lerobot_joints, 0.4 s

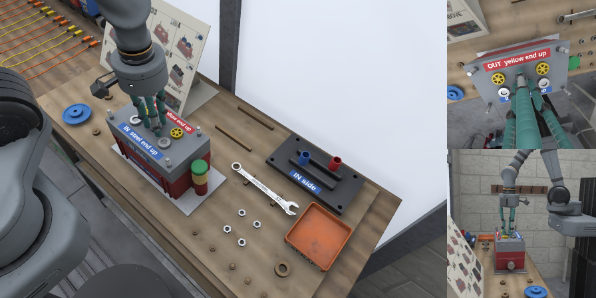R joints -44 59 9 137 -10 39 -54, 405 49 1023, 1 0 -100, 49 -87 0, 29. Torso joints 838. Base. Camera 155 -365 1560, 46 37 -81, 65 -76 2
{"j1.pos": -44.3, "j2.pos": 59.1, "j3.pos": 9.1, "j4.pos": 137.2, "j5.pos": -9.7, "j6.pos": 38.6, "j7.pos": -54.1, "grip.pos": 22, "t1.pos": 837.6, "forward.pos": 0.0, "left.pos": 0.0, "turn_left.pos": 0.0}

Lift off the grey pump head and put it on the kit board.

{"j1.pos": -43.9, "j2.pos": 58.7, "j3.pos": 7.6, "j4.pos": 136.4, "j5.pos": -10.4, "j6.pos": 41.2, "j7.pos": -54.7, "grip.pos": 0, "t1.pos": 838.2, "forward.pos": 0.1, "left.pos": 0.0, "turn_left.pos": 0.0}
